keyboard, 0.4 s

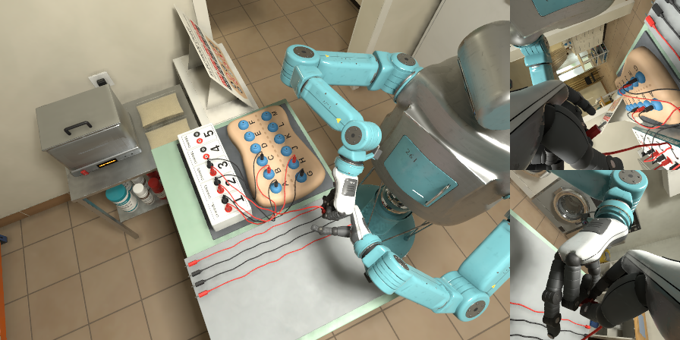R 155 766 260, -39 92 -5, 3 -4 -100, 0, tips 15 35 124, 16 56 125, 7 45 63. L 151 791 264, -84 40 38, -42 -2 -91, 50, tips 16 -2 124, 15 -91 125, 6 -43 74. Base. Camera 1896, -3 89 45, 100 3 0

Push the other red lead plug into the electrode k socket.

L> d8 r3 s4
